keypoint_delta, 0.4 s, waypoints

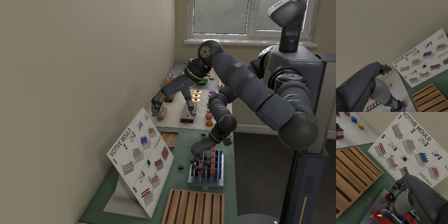R 130 722 1037, 0 100 -1, -100 0 0, 15, tips 13 26 124, 15 67 125, 6 45 63, -10 43 56, -22 42 51. L 18 386 860, 0 100 0, 98 0 -17, 96, tips 15 12 123, 21 -106 124, 4 -106 125, -13 -107 122, -28 -104 102. Base. Camera 813, 0 41 91, 100 1 0

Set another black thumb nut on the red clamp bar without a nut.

R500500500505501501495501501t501497500i500503500m500500506r500498506l501498505 L500500500 B500500500
